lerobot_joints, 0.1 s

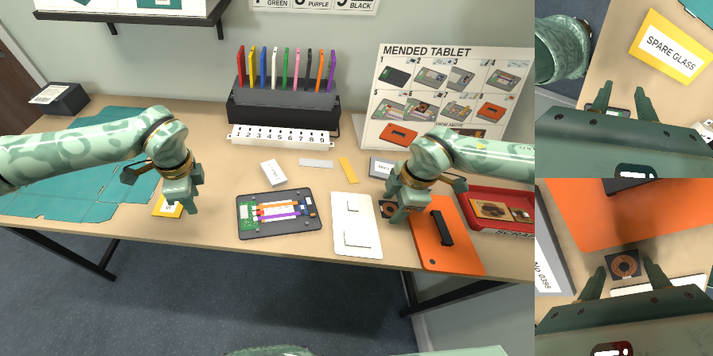R joints 84 64 -102 103 -126 80 121, 445 -353 13, 0 -1 -100, -98 18 0, 66. L joints 84 37 -91 104 -134 100 131, 465 149 71, 1 -1 -100, 100 6 1, 40. Torso joints 305. Base. Head -4 52. Camera 155 -6 534, 62 -5 -78, -7 -100 0
{"right_j1.pos": 84.0, "right_j2.pos": 63.8, "right_j3.pos": -101.8, "right_j4.pos": 103.1, "right_j5.pos": -125.9, "right_j6.pos": 80.1, "right_j7.pos": 120.5, "right_grip.pos": 60, "left_j1.pos": 84.3, "left_j2.pos": 36.9, "left_j3.pos": -91.1, "left_j4.pos": 104.5, "left_j5.pos": -134.4, "left_j6.pos": 99.7, "left_j7.pos": 131.3, "left_grip.pos": 36, "t1.pos": 304.8, "forward.pos": 0.0, "left.pos": 0.0, "turn_left.pos": 0.0, "pan.pos": -4.3, "tilt.pos": 51.5}

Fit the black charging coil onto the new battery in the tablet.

{"right_j1.pos": 83.9, "right_j2.pos": 63.8, "right_j3.pos": -101.7, "right_j4.pos": 103.1, "right_j5.pos": -125.9, "right_j6.pos": 80.2, "right_j7.pos": 120.9, "right_grip.pos": 24, "left_j1.pos": 84.3, "left_j2.pos": 36.9, "left_j3.pos": -91.1, "left_j4.pos": 104.5, "left_j5.pos": -134.4, "left_j6.pos": 99.7, "left_j7.pos": 131.3, "left_grip.pos": 36, "t1.pos": 304.8, "forward.pos": 0.0, "left.pos": 0.0, "turn_left.pos": 0.0, "pan.pos": -4.2, "tilt.pos": 51.5}
